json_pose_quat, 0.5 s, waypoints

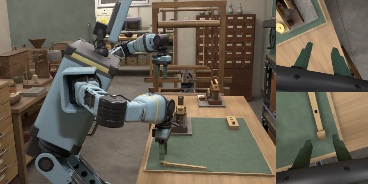R 386 -322 63, -3 1 -100, -26 -97 0, 44. L 428 349 262, 0 1 -100, -71 70 0, 41. Base. Camera 292 -1699 671, 0 97 -24, 100 0 -3
{"right": {"position": [0.386, -0.322, 0.063], "rotation": [0.001, -0.991, 0.131, 0.013], "gripper": 0.044}, "left": {"position": [0.428, 0.349, 0.262], "rotation": [0.002, -0.388, 0.922, 0.003], "gripper": 0.041}, "base": [0.000, 0.000, 0.000]}

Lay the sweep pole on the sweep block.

{"right": {"position": [0.388, -0.322, 0.024], "rotation": [0.002, -0.991, 0.135, 0.001]}, "left": {"position": [0.428, 0.349, 0.261]}}
